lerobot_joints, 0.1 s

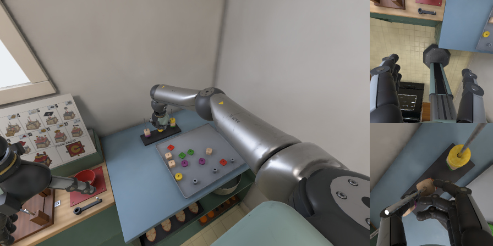R joints 83 18 -109 38 -55 -1 -112, 784 -283 89, 35 -10 -93, -65 -74 -17, 5, tips 0 -37 146, 23 13 146, 0 -15 123, -23 -20 110. L joints 138 34 -112 130 -69 34 -85, 389 133 365, 0 0 -100, 0 -100 0, 126, tips 0 76 145, 23 -74 147, 0 -74 147, -23 -74 147. Torso joints 845. Base. Head -32 42. Camera 128 -44 729, 63 -39 -67, -53 -85 0
{"right_j1.pos": 83.3, "right_j2.pos": 17.8, "right_j3.pos": -108.7, "right_j4.pos": 37.8, "right_j5.pos": -55.2, "right_j6.pos": -1.5, "right_j7.pos": -112.3, "right_grip.pos": 4, "right_thumb_x.pos": 0.0, "right_thumb_y.pos": -37.5, "right_thumb_z.pos": 145.8, "right_index_x.pos": 23.0, "right_index_y.pos": 12.6, "right_index_z.pos": 146.4, "right_middle_x.pos": 0.0, "right_middle_y.pos": -15.0, "right_middle_z.pos": 123.1, "right_ring_x.pos": -23.0, "right_ring_y.pos": -20.4, "right_ring_z.pos": 110.0, "left_j1.pos": 138.1, "left_j2.pos": 34.0, "left_j3.pos": -111.7, "left_j4.pos": 130.4, "left_j5.pos": -69.2, "left_j6.pos": 33.9, "left_j7.pos": -84.9, "left_grip.pos": 100, "left_thumb_x.pos": 0.0, "left_thumb_y.pos": 75.7, "left_thumb_z.pos": 144.9, "left_index_x.pos": 23.0, "left_index_y.pos": -74.0, "left_index_z.pos": 146.6, "left_middle_x.pos": 0.0, "left_middle_y.pos": -74.0, "left_middle_z.pos": 146.6, "left_ring_x.pos": -23.0, "left_ring_y.pos": -74.0, "left_ring_z.pos": 146.6, "t1.pos": 845.0, "forward.pos": 0.0, "left.pos": 0.0, "turn_left.pos": 0.0, "pan.pos": -31.8, "tilt.pos": 41.7}

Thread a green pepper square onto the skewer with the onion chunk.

{"right_j1.pos": 83.3, "right_j2.pos": 17.8, "right_j3.pos": -108.7, "right_j4.pos": 37.7, "right_j5.pos": -55.1, "right_j6.pos": -1.4, "right_j7.pos": -112.3, "right_grip.pos": 6, "right_thumb_x.pos": 0.0, "right_thumb_y.pos": -41.0, "right_thumb_z.pos": 144.9, "right_index_x.pos": 23.0, "right_index_y.pos": 13.3, "right_index_z.pos": 146.4, "right_middle_x.pos": 0.0, "right_middle_y.pos": -15.2, "right_middle_z.pos": 122.9, "right_ring_x.pos": -23.0, "right_ring_y.pos": -20.3, "right_ring_z.pos": 110.3, "left_j1.pos": 138.1, "left_j2.pos": 34.0, "left_j3.pos": -111.7, "left_j4.pos": 130.4, "left_j5.pos": -69.2, "left_j6.pos": 33.9, "left_j7.pos": -84.9, "left_grip.pos": 100, "left_thumb_x.pos": 0.0, "left_thumb_y.pos": 75.7, "left_thumb_z.pos": 144.9, "left_index_x.pos": 23.0, "left_index_y.pos": -74.0, "left_index_z.pos": 146.6, "left_middle_x.pos": 0.0, "left_middle_y.pos": -74.0, "left_middle_z.pos": 146.6, "left_ring_x.pos": -23.0, "left_ring_y.pos": -74.0, "left_ring_z.pos": 146.6, "t1.pos": 845.0, "forward.pos": 0.0, "left.pos": 0.0, "turn_left.pos": 0.0, "pan.pos": -31.7, "tilt.pos": 41.7}
